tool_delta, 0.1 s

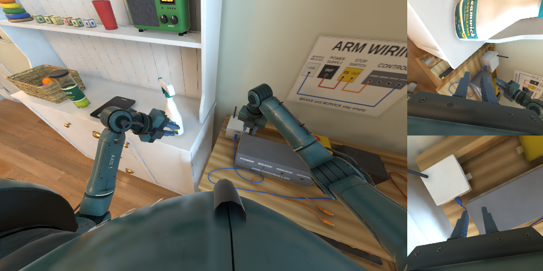R 212 453 436, 12 98 17, 84 0 -55, 30. L -117 385 370, 54 69 47, 63 -71 31, 26. Base. Camera 610, 0 75 66, 100 0 0

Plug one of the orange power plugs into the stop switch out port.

R487552499494499520500 L500500500 B500500500
